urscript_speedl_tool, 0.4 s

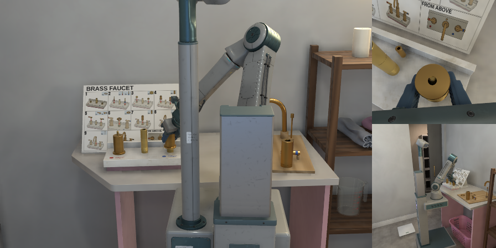R -77 600 1761, -35 73 59, 86 0 50, 39. Base. Camera 706, -1 29 96, 100 2 0

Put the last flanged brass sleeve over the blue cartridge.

speedl(in_tool([0.006, 0.000, -0.008, 0.00, 0.00, 0.00]), a=5)
rq_move(187)
set_base([0.000, 0.000, 0.000])
